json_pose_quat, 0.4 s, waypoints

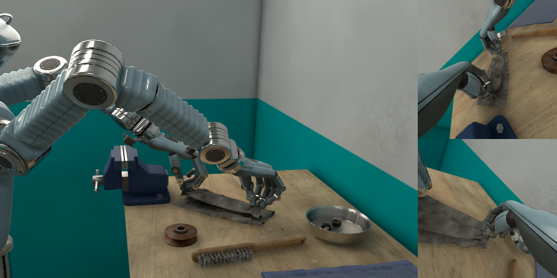R 445 -588 55, 0 0 -100, 96 -27 0, 0, tips 16 83 125, 24 91 128, 7 92 128, -11 90 122, -28 93 107. L 430 -392 56, -2 3 -100, -58 82 3, 0, tips 15 -80 126, 24 -93 127, 6 -93 127, -11 -90 123, -28 -93 107. Camera -474 -1027 500, 81 51 -27, 54 -84 3
{"right": {"position": [0.445, -0.588, 0.055], "rotation": [0.000, -0.798, -0.603, -0.003], "gripper": 0.000, "thumb": [0.016, 0.083, 0.125], "index": [0.024, 0.091, 0.128], "middle": [0.007, 0.092, 0.128], "ring": [-0.011, 0.090, 0.122], "little": [-0.028, 0.093, 0.107]}, "left": {"position": [0.430, -0.392, 0.056], "rotation": [0.006, 0.302, -0.953, -0.015], "gripper": 0.000, "thumb": [0.015, -0.080, 0.126], "index": [0.024, -0.093, 0.127], "middle": [0.006, -0.093, 0.127], "ring": [-0.011, -0.090, 0.123], "little": [-0.028, -0.093, 0.107]}}

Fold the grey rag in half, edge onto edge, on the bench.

{"right": {"position": [0.439, -0.588, 0.048], "rotation": [0.002, -0.798, -0.603, 0.000], "thumb": [0.018, 0.097, 0.119], "index": [0.022, 0.081, 0.124], "middle": [0.006, 0.085, 0.125]}, "left": {"position": [0.425, -0.389, 0.047], "rotation": [0.005, 0.305, -0.952, -0.027], "thumb": [0.018, -0.090, 0.122], "index": [0.022, -0.085, 0.124], "middle": [0.006, -0.089, 0.125], "little": [-0.027, -0.093, 0.106]}}
